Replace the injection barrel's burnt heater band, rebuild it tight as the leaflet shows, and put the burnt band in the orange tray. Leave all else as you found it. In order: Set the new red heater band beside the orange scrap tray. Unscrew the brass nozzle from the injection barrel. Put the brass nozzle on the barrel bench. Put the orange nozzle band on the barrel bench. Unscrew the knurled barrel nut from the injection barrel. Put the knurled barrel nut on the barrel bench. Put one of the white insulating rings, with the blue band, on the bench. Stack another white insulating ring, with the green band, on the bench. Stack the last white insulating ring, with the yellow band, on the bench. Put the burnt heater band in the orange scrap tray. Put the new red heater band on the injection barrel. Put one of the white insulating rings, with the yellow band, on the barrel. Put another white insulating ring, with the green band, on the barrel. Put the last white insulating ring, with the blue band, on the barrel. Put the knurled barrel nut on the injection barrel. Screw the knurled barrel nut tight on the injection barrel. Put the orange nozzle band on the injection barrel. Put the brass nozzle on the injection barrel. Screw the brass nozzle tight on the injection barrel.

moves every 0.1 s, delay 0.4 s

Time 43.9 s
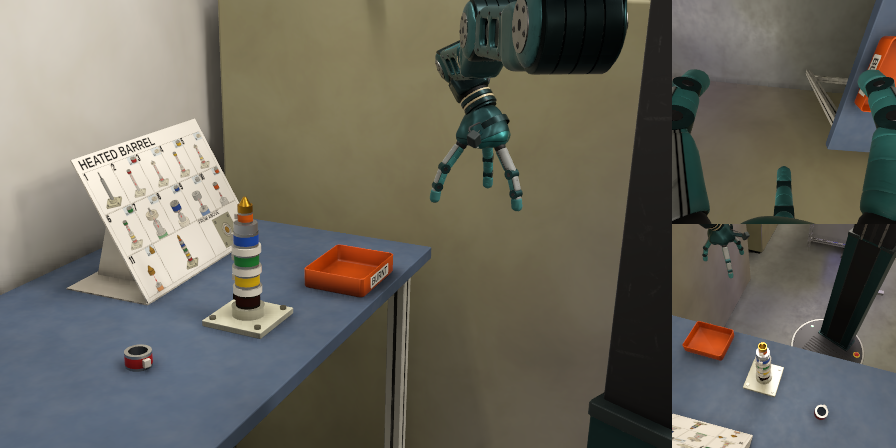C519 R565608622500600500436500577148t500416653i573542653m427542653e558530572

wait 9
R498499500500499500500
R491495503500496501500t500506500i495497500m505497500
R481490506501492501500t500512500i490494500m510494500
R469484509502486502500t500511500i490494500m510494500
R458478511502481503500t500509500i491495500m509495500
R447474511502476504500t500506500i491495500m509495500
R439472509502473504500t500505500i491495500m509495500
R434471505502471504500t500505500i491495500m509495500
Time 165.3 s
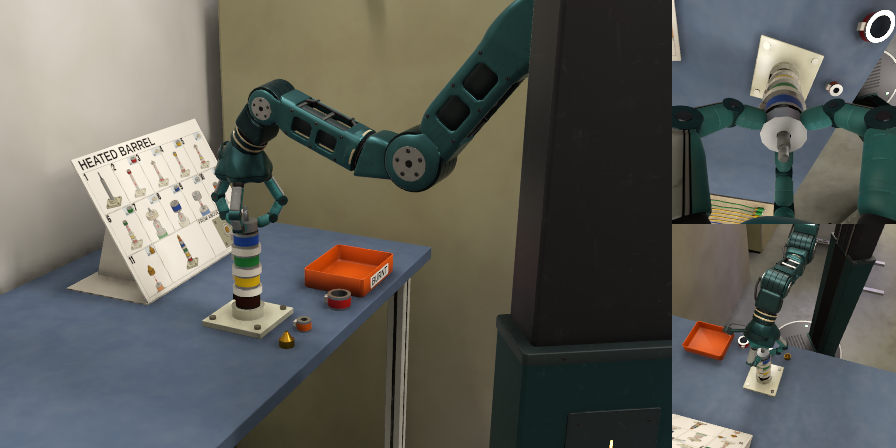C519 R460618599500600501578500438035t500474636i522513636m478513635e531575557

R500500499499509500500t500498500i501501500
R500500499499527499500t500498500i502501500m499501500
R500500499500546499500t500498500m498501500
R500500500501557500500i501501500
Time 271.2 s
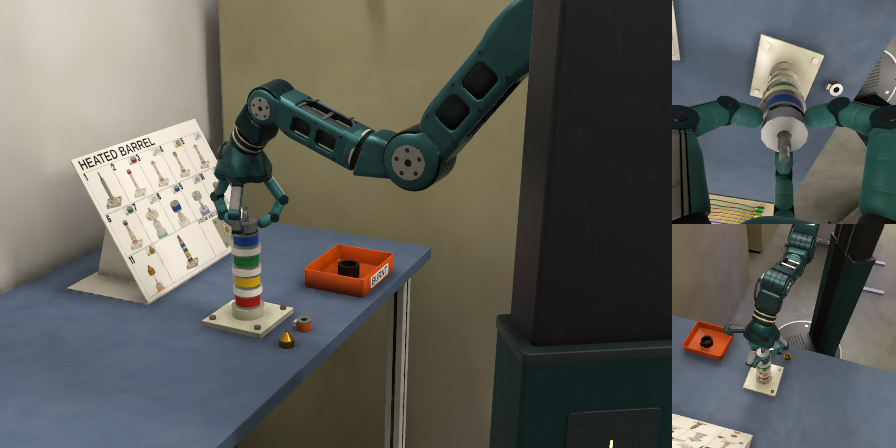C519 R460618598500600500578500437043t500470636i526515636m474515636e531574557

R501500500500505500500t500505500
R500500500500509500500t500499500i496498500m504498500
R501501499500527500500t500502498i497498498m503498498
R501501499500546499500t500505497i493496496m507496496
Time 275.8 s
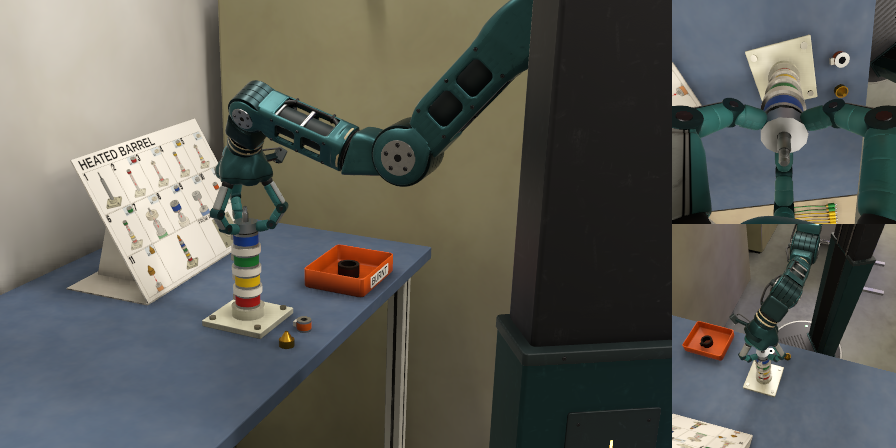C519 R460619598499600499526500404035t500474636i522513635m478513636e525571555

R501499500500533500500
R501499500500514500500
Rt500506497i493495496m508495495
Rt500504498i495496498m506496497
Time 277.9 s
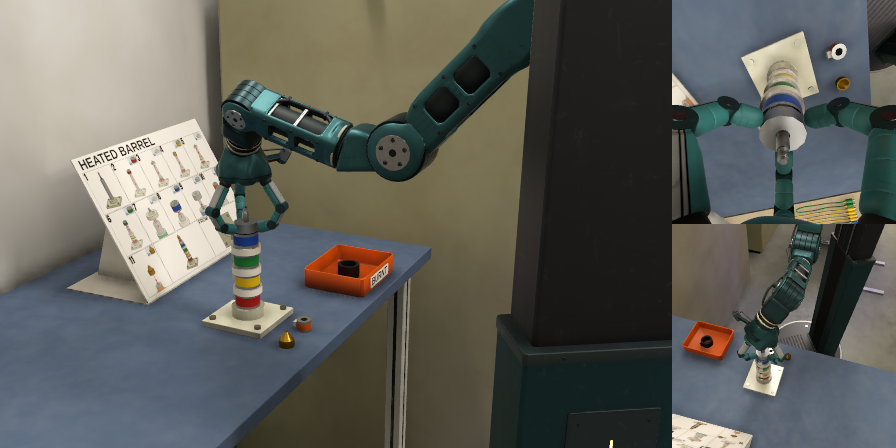C519 R460618598500600499534499406042t500470635i525515636m475515636e524570555

hold
R500500500499500500500
R500500500
R500500500500500500500
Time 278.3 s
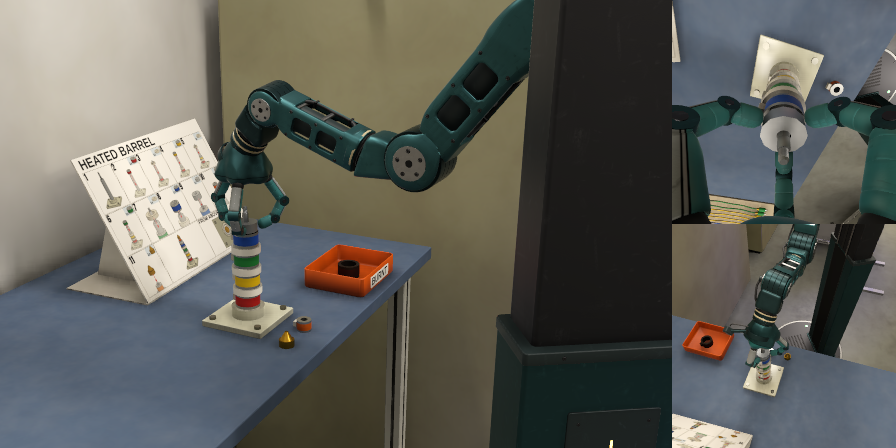C519 R460618599500600500578500437043t500470636i526515636m474515637e531575556

Rt500505500i496498500m504497500
R500500499500502500500
R500500500500503500500t500505501m504497500
R500500500500505500500t500500499m502499499
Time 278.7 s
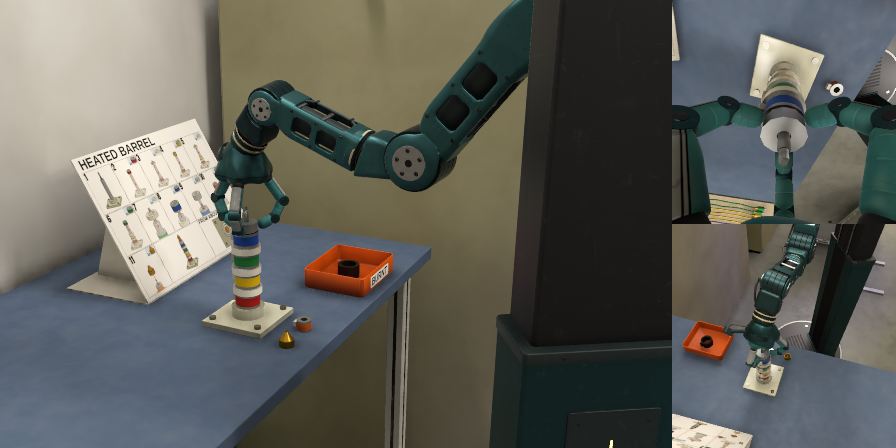C519 R460618599500600500578500437043t500470636i526515636m474515637e531575557

R501500500500516500500t500503497i495497497m506496496
R501501500500536499500t500505496i492496495m509495494
R501500500500551499500i493496496m508495495
R500500500500558500500t500506498i493496497m509495496
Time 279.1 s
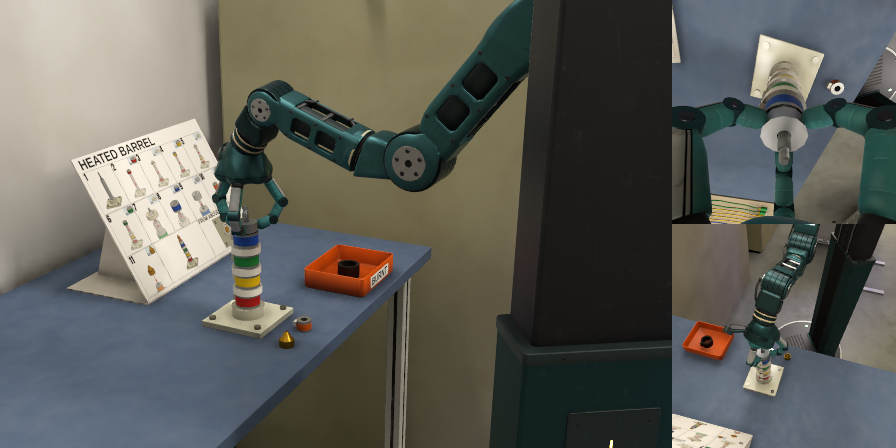C519 R460618598500600500576500435037t500474637i523514636m476514637e531575556

R500500500500559500500t500507497i492495496m510494495
R501499500500559500500t500508497i491494495m511494494
R501500500500558500500
R500500500500555500500t500508496
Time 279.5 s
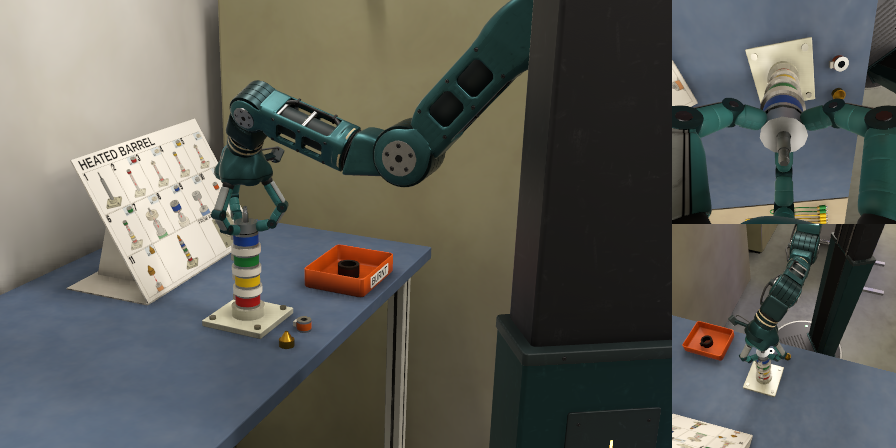C519 R460619598500600500533500406036t500474635i522513635m477513636e527572555

R500499500500548500500
R501499500500529500500
hold
Rt500505498i493496497m508495496
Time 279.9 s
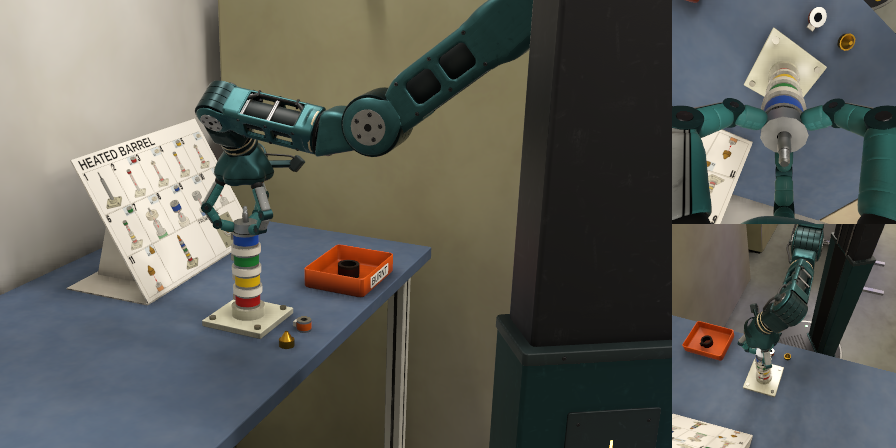C519 R460619598500600500452500412035t500474636i522513635m477513636e515561557

R501499500500500500500
Rt500506497i492495496m509494495
Rt500507496i491494495m510493494
Rt500505497i493496496m508495496
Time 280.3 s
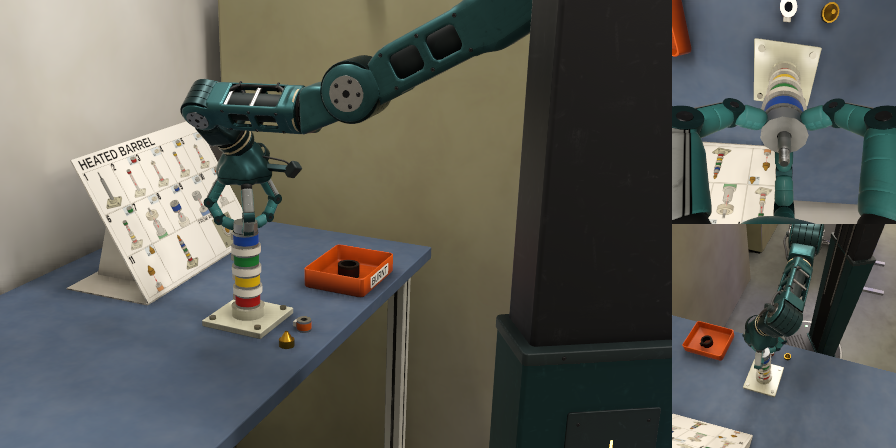C519 R460619599500600500425500434035t500474636i522513635m477513636e507550561

R501500500500499500500t500502499i498499499m502499499
R501500500500497500500t500499500i501500500m499500500
R501499500500495500500t500498500i501501500m499501500
R501500499500489500500t500498500i502501500m499501500
R500500499499472501500t500497500i502501500m498501500
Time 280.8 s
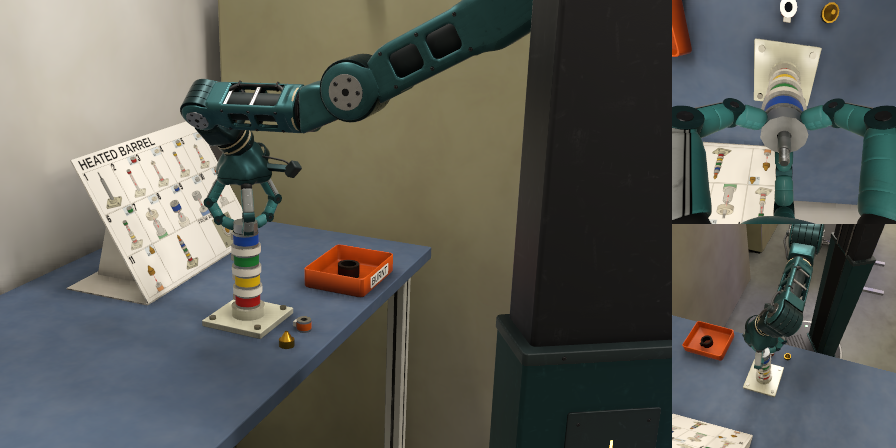C519 R460619599500600500425500434035t500474636i522513636m477513636e507550561

R500500499499455501500
R501500500500445500500
R501500500501442500500
R501500500501441500500
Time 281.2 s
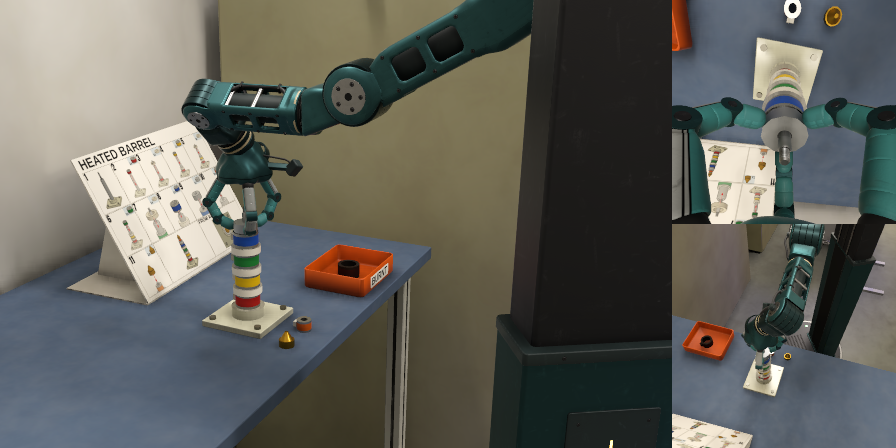C519 R460618599500600500431500428040t500472636i524514636m475514637e508552560

R501500500500441501500
R501500501500441501500i501500500
R500500501500445501500
R500500501500464500500
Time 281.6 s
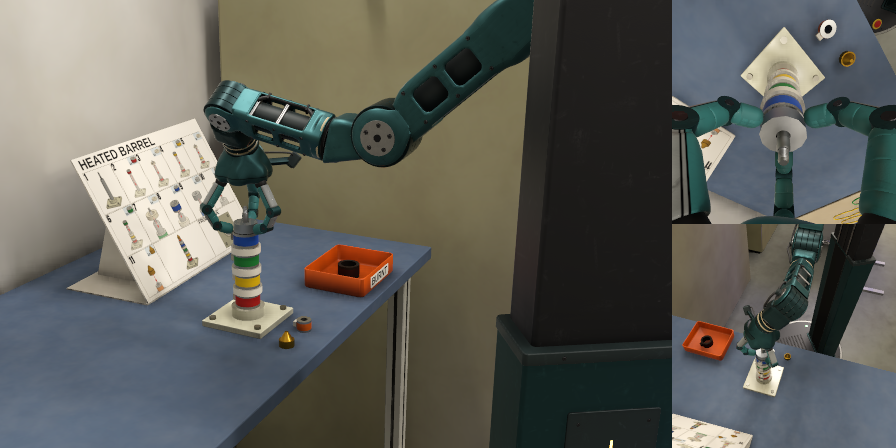C519 R460618598500600499494499400043t500470636i525515636m474515637e520567556

R500500501500485500500
hold
hold
R501500500500502500500t500503500i498499500m503498499
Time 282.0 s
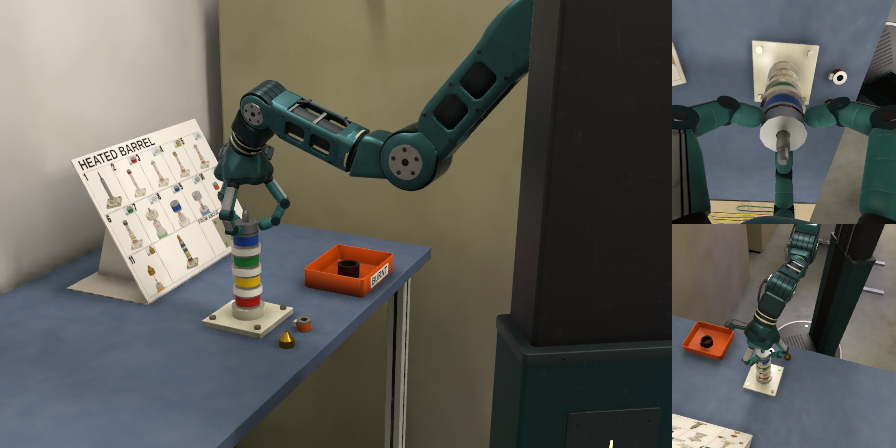C519 R460618598500600500569500428044t500470636i526515636m474515637e530574556

R501500500500503500500t500506500i496498500m505497499
R500500500500505500500i496498500
R500500500500510500500t500499500i498499500m501500500
R501500500500527500500t500501499i497498498m504498498
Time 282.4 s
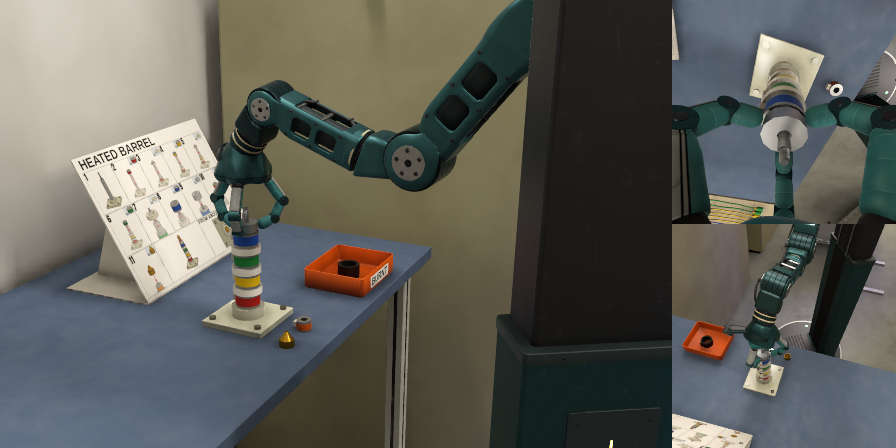C519 R460618598500600500578500438044t500470636i526515636m474515637e531575557

R500501500500546500500t500505497i492496495m509495495
R500501500500557500500t500509496i490494494m511493493
R500500501500559500500t500508496
R500500501500559500500i492495495
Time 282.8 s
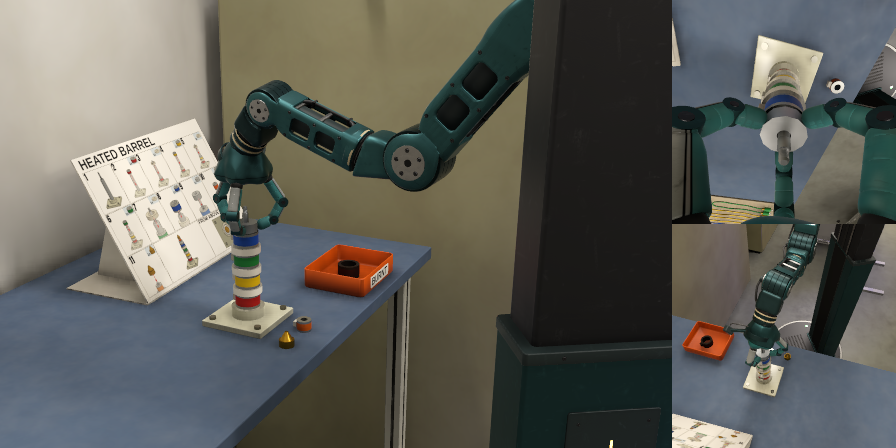C519 R460618598500600500573500432038t500473637i523514637m476514637e530574556

R500500501500559499500
R500500501500556499500
R500500501500552500500
R501499501500537500500
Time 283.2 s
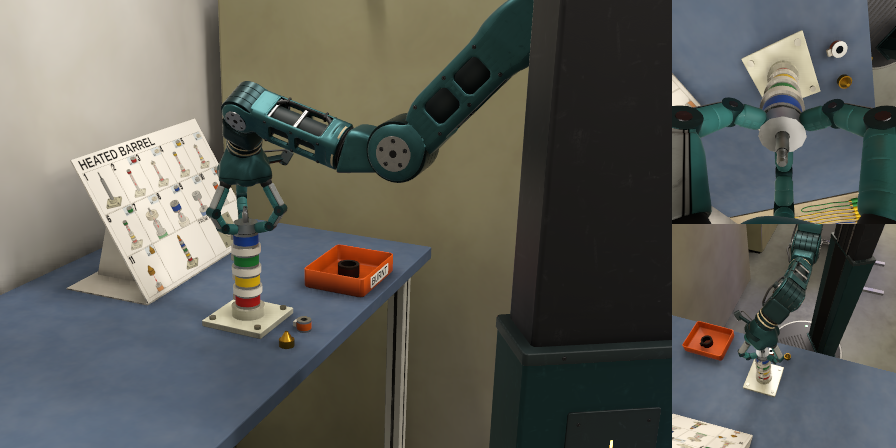C519 R460619598499600499510499401035t500473636i522512635m478513636e523569555

R501499501500518500500
hold
hold
R501499501499498501500t500507496i493495496m509494495
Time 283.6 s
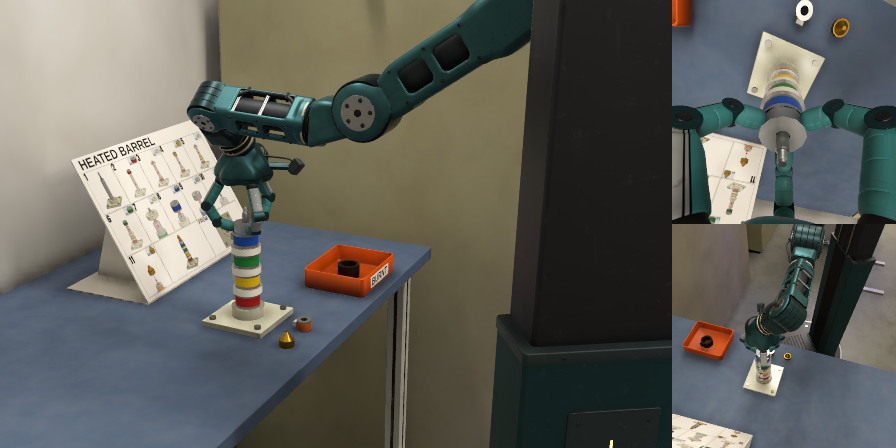C519 R460619598500600500436500423035t500473636i522513635m478513636e510554560

R501499501500497500500t500503498i497498498m504497498
R501499501500495500500t500499500i499500500m500500501
R501500501500490501500i501500500m499500500
R501500500499473501500t500498500i501501500m499501500
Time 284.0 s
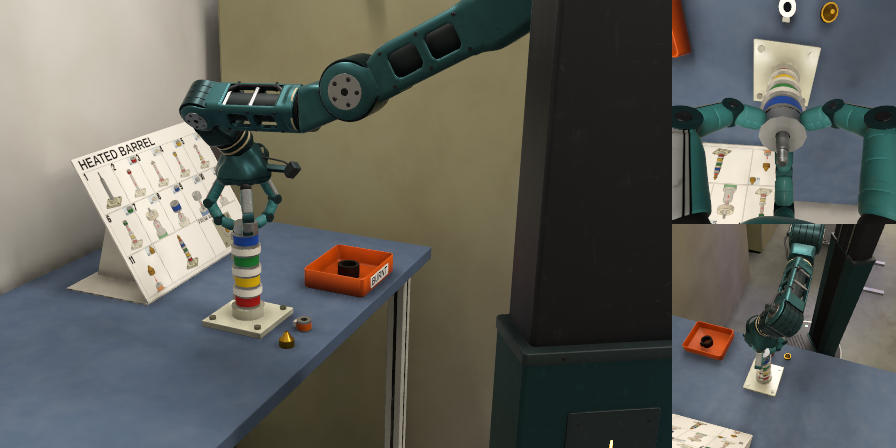C519 R460619598500600500425501434035t500473636i522513635m478513636e507549561

R501501500499455501500t500498500i502501499m498501499
R501501500500444501500t500498500
R501500500500441501500
R500500500500441500500i501501500
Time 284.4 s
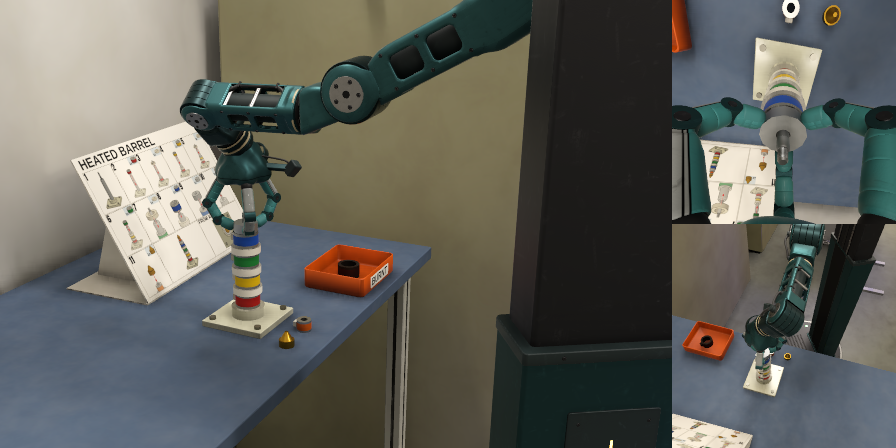C519 R460618598500600500429501429038t500472636i523513636m477514637e508551561

R500500500501441500500
R500500501501441501500i501500501
R501500501500443501500
R501500501500462501500m499501501
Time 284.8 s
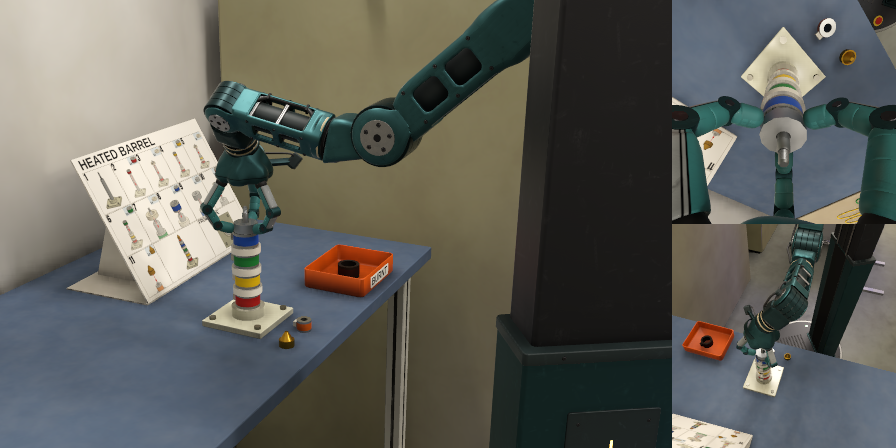C519 R460619598500600499492499400042t500470636i525514635m475515636e520567556

R500500501500484501500
hold
hold
R500500499500502500500t500503500i499499500m502499500
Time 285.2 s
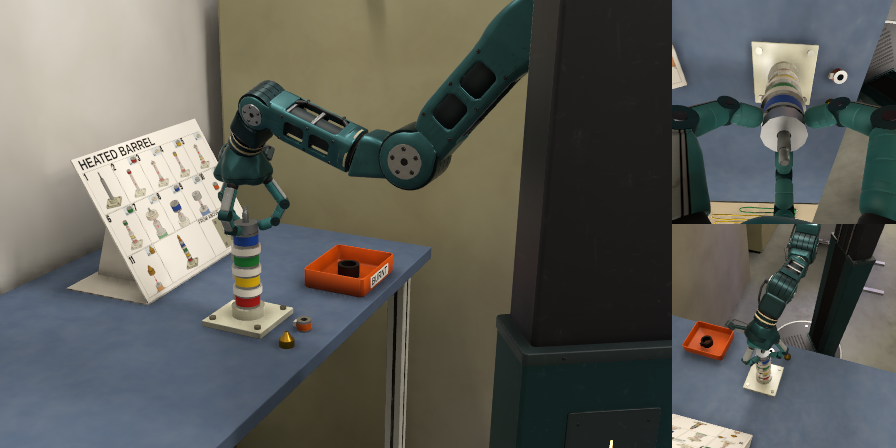C519 R460618598501600500568500427043t500470636i526515636m475515636e530574556

R501500500500503500500t500505501i496498501m504497500
R501500500500504500500
R501500500499509500500t500504500i499499500m504498500
R500501499499527499500t500501498i497498497m504498497
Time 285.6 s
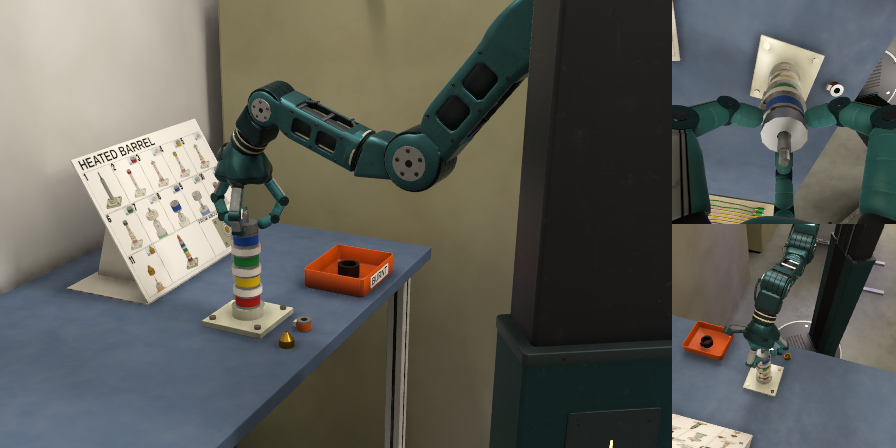C519 R460618599500600500578500437044t500470636i526515636m474515637e531575557

R500501500500546499500t500505496i492496495m508495495
R500501500500557500500t500506495i490495494m510494493
R500500500501559500500t500507496m510494494
R500500500500559500500
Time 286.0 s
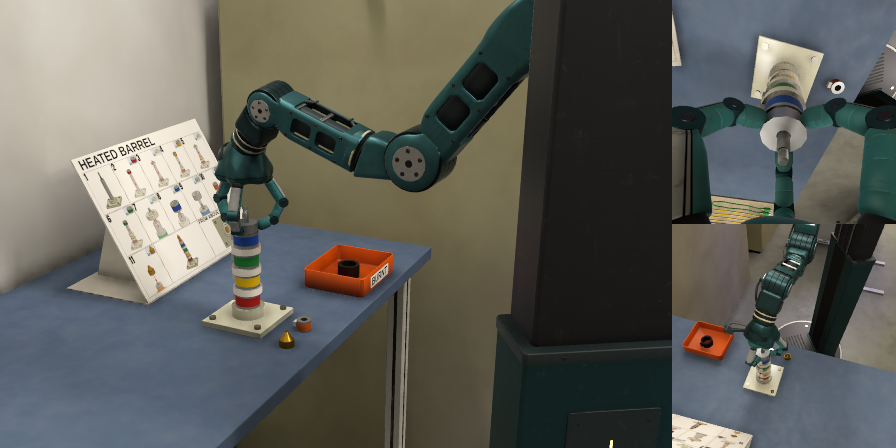C519 R460618598499600500573500432037t500474637i524514637m477514637e530575556

R500499500500559500500
R500499500500556500500
R500499500500552499500
R501499500500537499500
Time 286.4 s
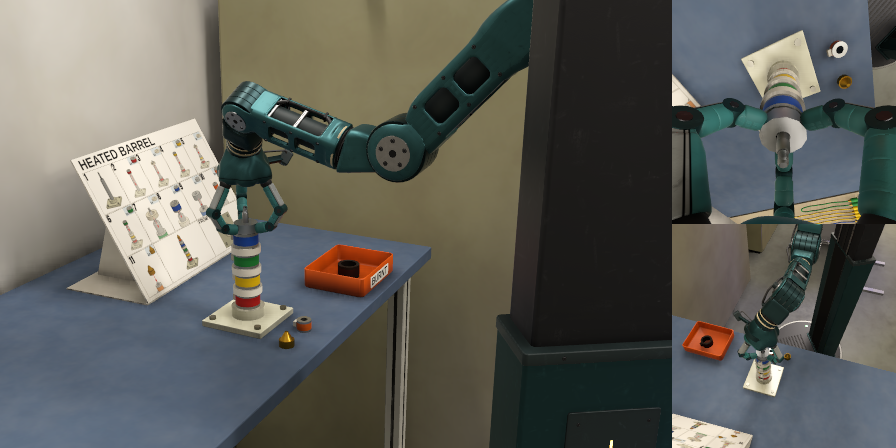C519 R460619598500600499510499401035t500474635i522513635m478513636e523569555

R501499500500518500500
hold
hold
R501499500500498500500t500506497i492495496m509494495
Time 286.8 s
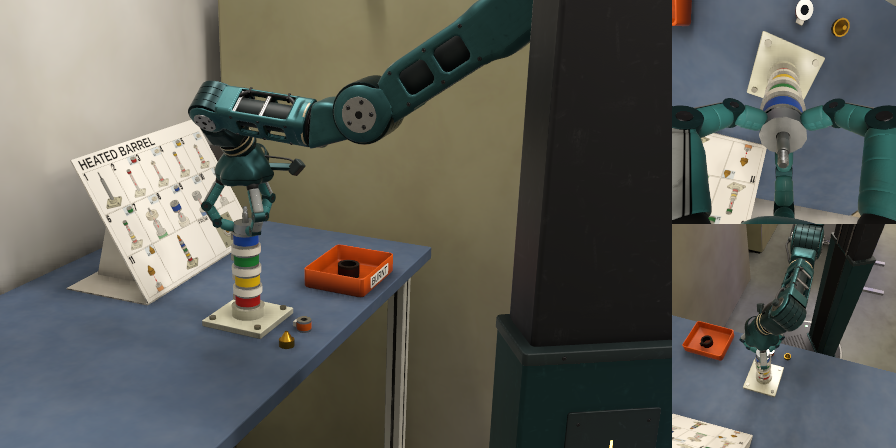C519 R460619598499600500436499423035t500474635i522513635m478513636e510555560

R501499500500497500500t500503499i496498498m504497498
R501499500500495500500t500499500i499500500m500500501
R501499500500491500500i501500500m499501500
R501500500500474500500t500498500i502501500m498501500
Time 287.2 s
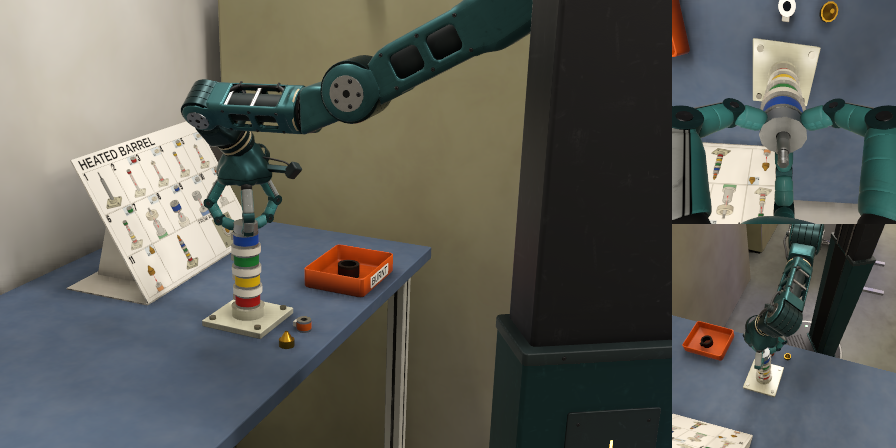C519 R460619598499600500425499434035t500474635i522513635m478513636e507550561

R500500500500456500500t500498499m498501499
R501501500500444500500i501501499
R500500500500442501500
R501500500500441501500
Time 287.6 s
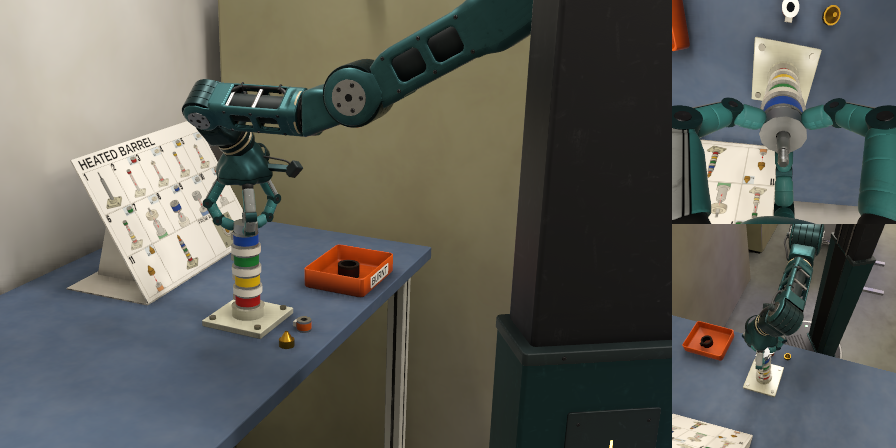C519 R460619598500600500430500429038t500473636i523513636m477514637e508552561

R501500500501441501500t500499501i501500501
R501500501501441500500m499500501
R501500501500444500500
R500500501500462501500
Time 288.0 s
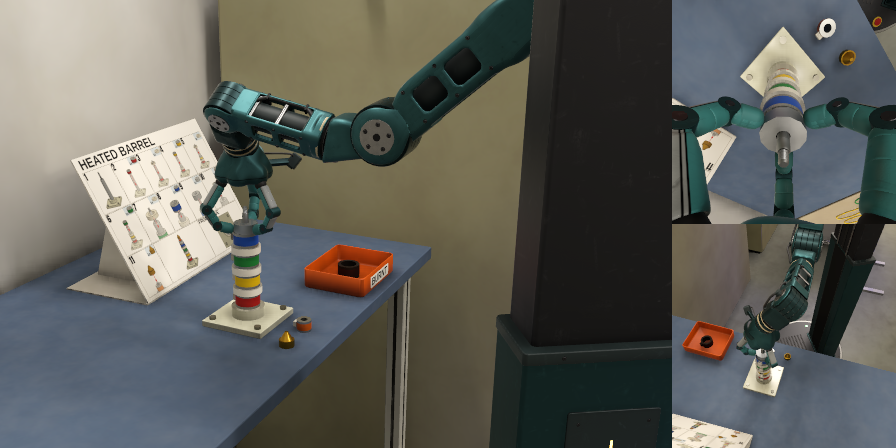C519 R460619598500600499492499400042t500471635i525514635m475515636e520566556

R500501501500484501500
R500500500
R500500500500500500500
hold
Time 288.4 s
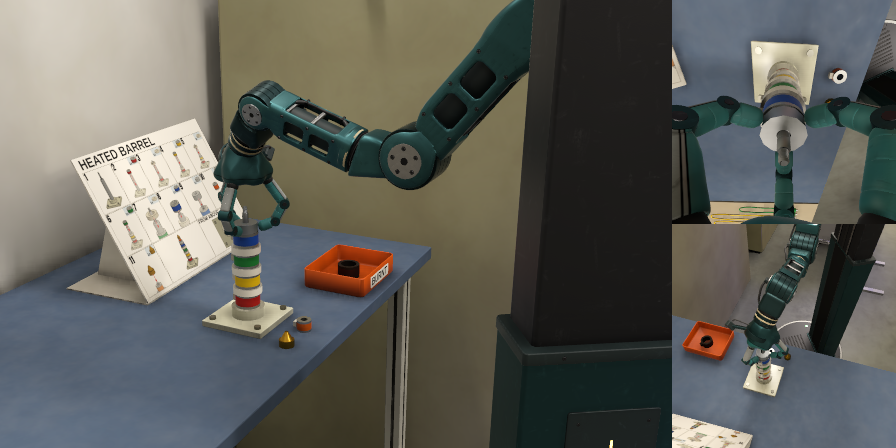C519 R460618598501600500568499427043t500470636i526515636m474515636e529574556

Rt500503500i498499500m502499500
R501500500500501500500t500506500i496498500m504497500
R501500500500503500500i496498500
R500500500500505500500t500499500i499500500m501500500
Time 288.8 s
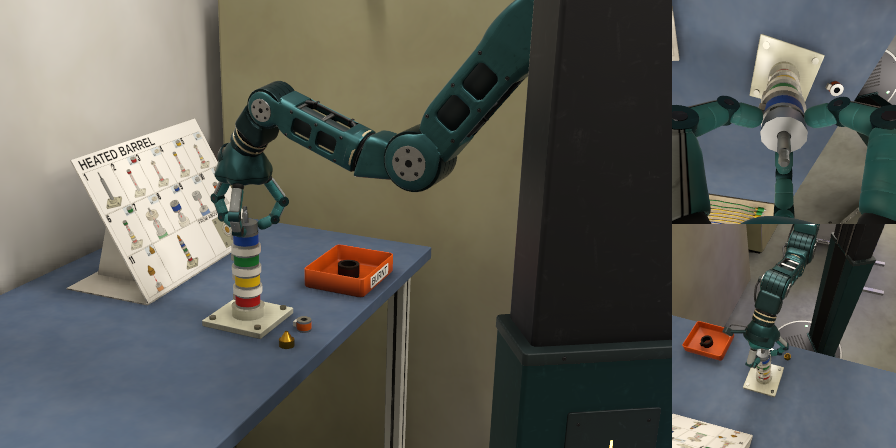C519 R460619598500600500578500437043t500470636i526515636m474515637e531575557

R500500500500508500500t500502498i495497497m505497497
R500500499500525500500t500507496i490494493m511494493
R500500499500544500500i490494494
R499499500500556500500i492495496m509495495
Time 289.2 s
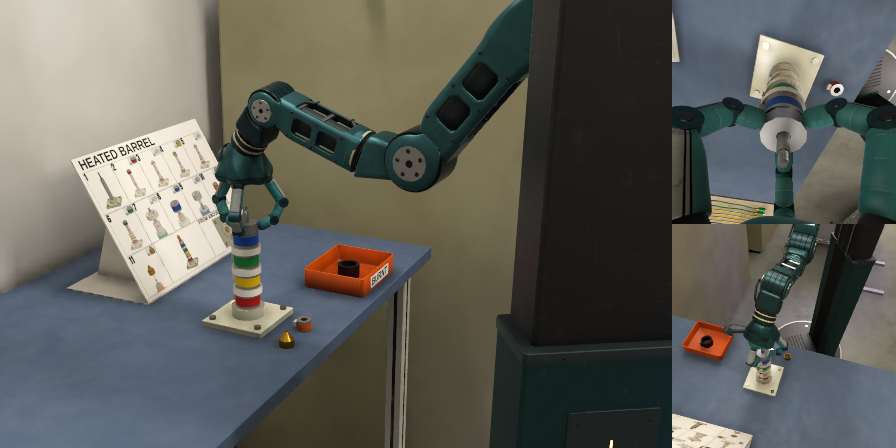C519 R460619599500600500577500436037t500474636i524514637m477514637e531575556

R499499500500559499500t500508496i491495495m510494494
R499499500500560499500t500509496i490494494m512493493
R500499501500559500500t500510495i488493493m513492492
R500499501500557500500
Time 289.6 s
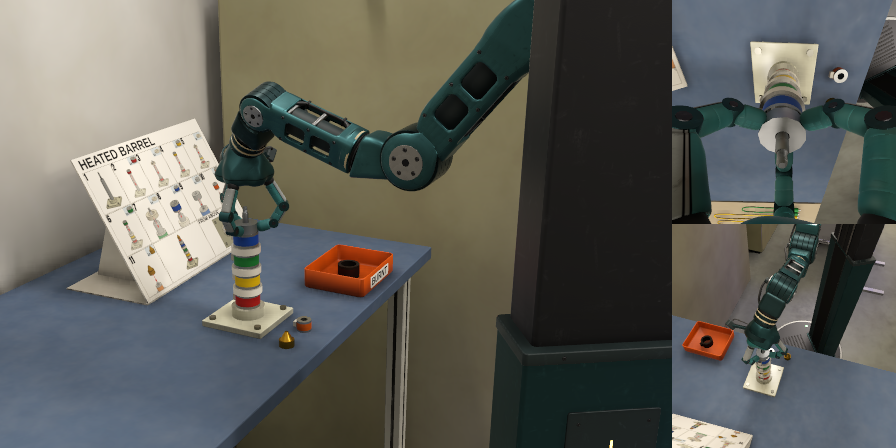C519 R461619598500600500551500414035t500474635i522513635m478513636e528573555

R500499501500554499500
R500499501500540499500m513492491
R501499501500520499500
hold
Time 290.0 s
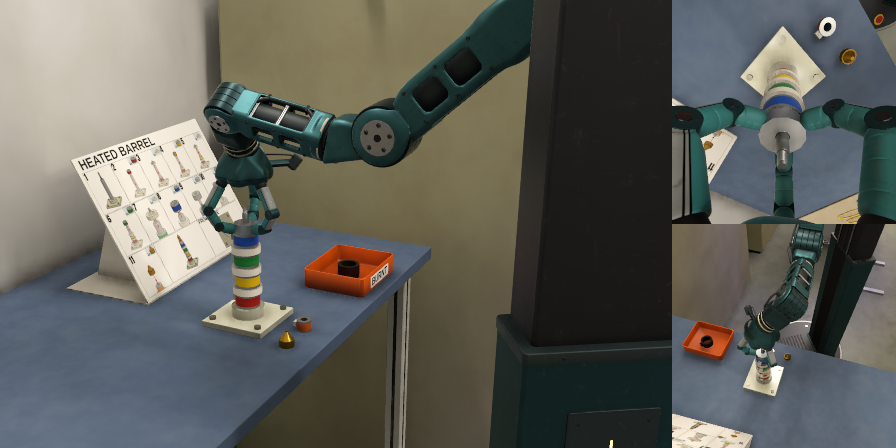C519 R460619598499600499471499404035t500474635i522513635m478513636e517564557

hold
Rt500509495i489493493m512492492
Rt500505498i494496497m506496497
R502499500500500500500t500499500i499500500m501500500
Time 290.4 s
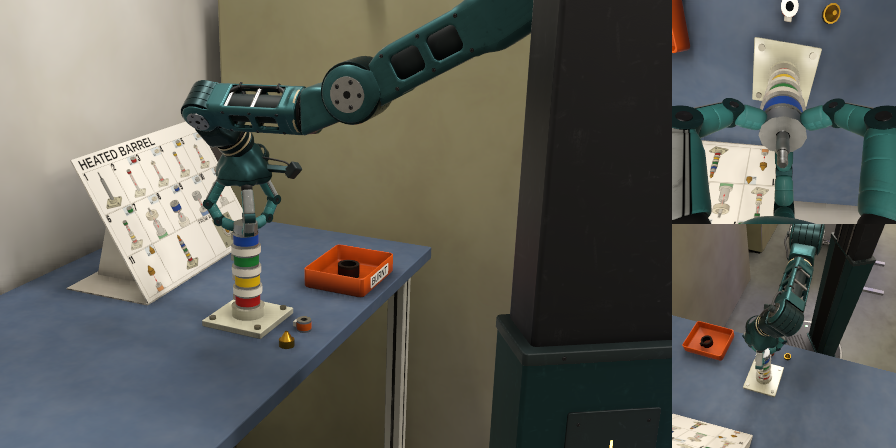C519 R460619598500600500426500432035t500474636i522513635m478513636e507550561

R502499500500498500500i501500500m499500500
R501498500500496500500t500498500i502501500m498501500
R501490500499490501500t500498500i502501500
R501479500499481501500t500497499i503502499m498501499
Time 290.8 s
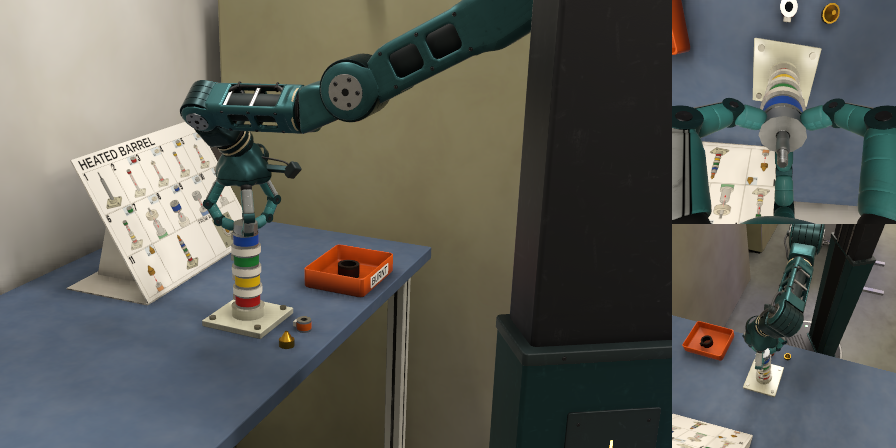C519 R460619598500600500426500433035t500474636i522513636m478513636e507549561

R501468500500471500500t500497500m497501500
R502462499500464500500i502501500
R512465495500462500500m498501500
R523474490500462500500i501501501
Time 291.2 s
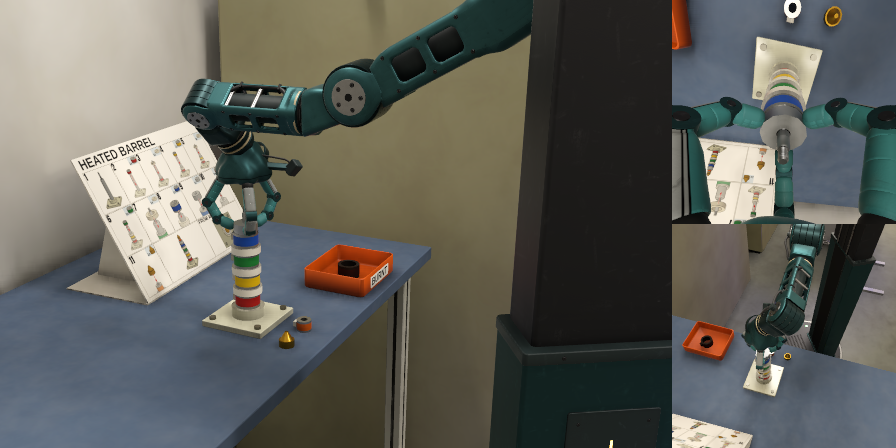C519 R460617598500600500431500427040t500471636i524514636m476514636e509553560

R539491484500461499500
R552508479500461499500
R551531480500471500500
R539551484500484500500
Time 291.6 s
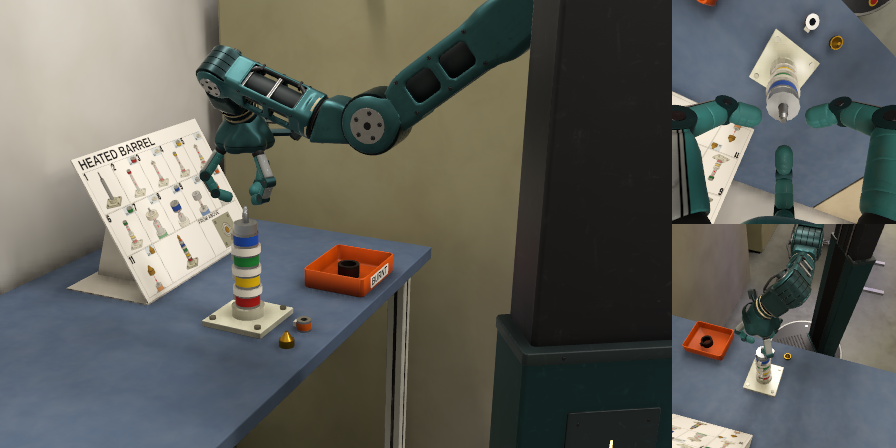C519 R462603598499600500470500404045t500468636i526515636m473515636e516563557

R522565490499497500500
R510570495499505500500
R502569499500508500500
R500566500500508500500
